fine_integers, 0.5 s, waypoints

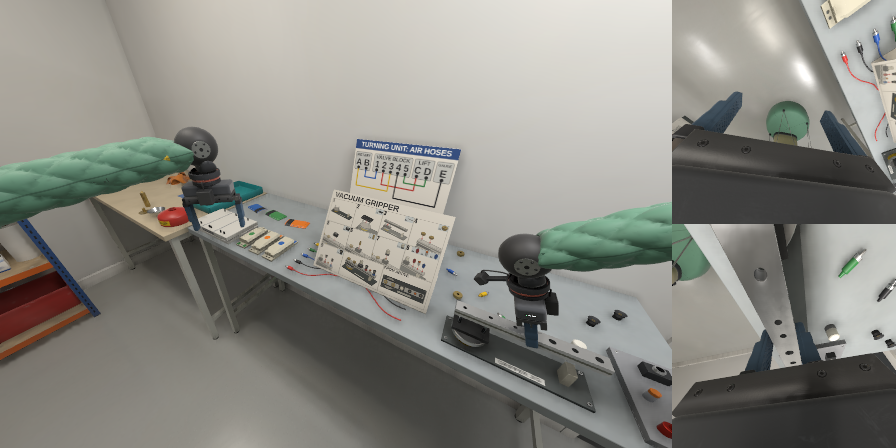R 391 -505 101, -24 -28 -93, 75 -66 0, 32. L 743 217 259, 0 0 -100, 0 -100 0, 110. Base. Camera 150 -17 572, 86 -14 -50, -16 -99 0
39099,-50546,10066,26852,12038,-5037,3184,74256,21732,25926,-31391,-1,35,11000,0,0,0

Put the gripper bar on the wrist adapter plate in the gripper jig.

39073,-50574,9749,26920,12059,-4864,8,74260,21739,25919,-31404,-1,20,11000,12,6,4
